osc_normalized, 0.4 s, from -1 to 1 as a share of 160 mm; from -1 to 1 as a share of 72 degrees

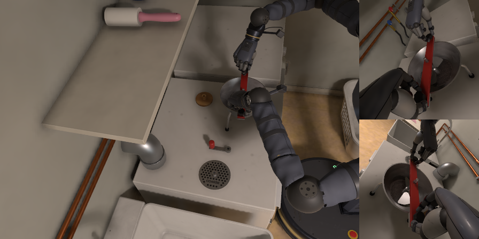R 481 -287 1016, 0 -1 -100, 56 83 -1, 9, tips 16 29 123, 16 64 125, 6 44 68, -10 40 60, -21 40 54. L 510 -68 1016, 1 1 -100, -45 89 1, 9, tips 16 -31 123, 15 -66 125, 7 -43 68, -10 -40 60, -21 -40 55. Base. Camera 591 598 1915, 15 -57 -81, -99 -7 -13

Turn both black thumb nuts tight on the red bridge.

[-0.001, 0.000, -0.001, -0.001, 0.000, -0.519, 1.00, 0.005, 0.026, -0.007, 0.010, -0.034, -0.014, 0.001, 0.000, -0.024, 0.000, 0.005, -0.011, -0.003, 0.008, -0.016, -0.002, -0.001, 0.001, 0.004, 0.004, -0.518, 1.00, 0.000, 0.000, 0.000, 0.000, 0.000, 0.000, 0.000, -0.007, -0.017, 0.000, -0.006, -0.010, -0.003, -0.011, -0.021, 0.000, 0.000, 0.000]
